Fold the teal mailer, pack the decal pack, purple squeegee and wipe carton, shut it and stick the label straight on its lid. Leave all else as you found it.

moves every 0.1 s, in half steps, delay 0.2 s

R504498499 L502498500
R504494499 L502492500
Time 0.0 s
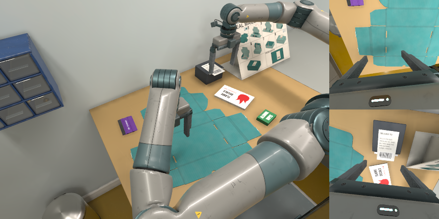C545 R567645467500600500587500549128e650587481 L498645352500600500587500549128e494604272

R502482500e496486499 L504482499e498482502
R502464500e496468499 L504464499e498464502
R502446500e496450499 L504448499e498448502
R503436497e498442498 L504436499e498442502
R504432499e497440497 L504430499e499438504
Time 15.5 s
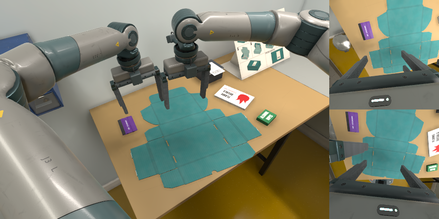C545 R513619378500600500594500535128e598562380 L475623380509600503593491534128e433543301

R560552542499500504474 L500568502500500502461
R582572560 L501598504
R587576563497500505487 L504602507500500502481e503552522
R585574562499500504500 L503602503500500500500e505554523
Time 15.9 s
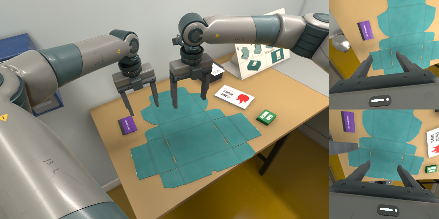C545 R521626384499600500594501535102e607567382 L475633380508600503594491534089e433549303

R584574560499500504487 L500600502500500500480e507554523
R584574558499500504500 L500600502
R584574560499500504487 L501594504
R583574562499500504500 L500566502
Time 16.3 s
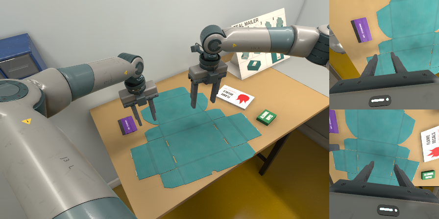C545 R534639394496600498594504535076e619574384 L475649381508600502594492534050e433555306

R583574562499500504487
R582574560499502504500 L502504498
R579568555
R555546537500500502500
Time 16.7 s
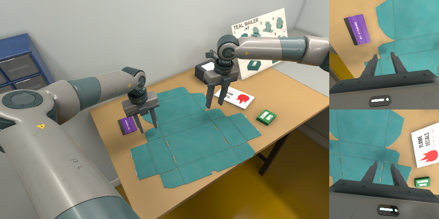C545 R549652406493600497593507535050e634582383 L475660382508600502594492534050e434563308

R527522519
hold
hold
hold
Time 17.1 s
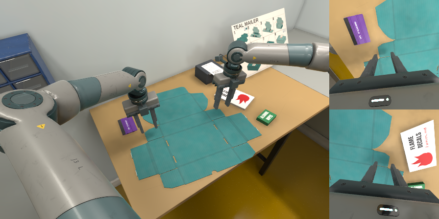C545 R558660412492600497593509535050e642588382 L475660382508600503594492534050e434563308

hold
hold
R501496496
R501494496
hold
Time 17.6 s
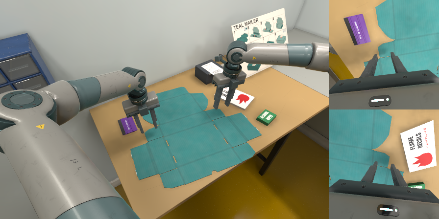C545 R558660412492600497593508535050e642587382 L475660382508600503594492534050e434563308

hold
hold
R498536498 L500536500
R498568498 L500568500
